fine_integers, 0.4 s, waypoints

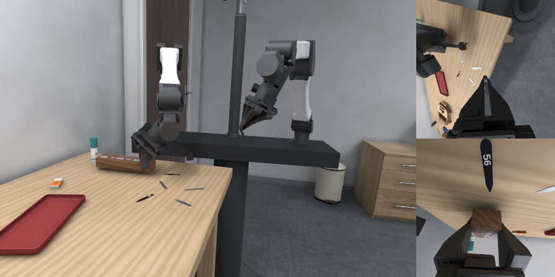R 410 -275 29, -3 -65 -76, 100 -3 -1, 52. L 431 37 186, 8 -42 -90, -29 86 -43, 8. Camera 1253 27 315, -97 -11 -21, -12 99 4
41033,-27519,2861,18499,17911,-6845,5178,43071,3722,18554,-4781,30116,-6863,777

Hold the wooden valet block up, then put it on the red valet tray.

41743,-22858,8088,15052,19135,-4766,4161,44644,-426,20356,-7728,29651,-10734,0
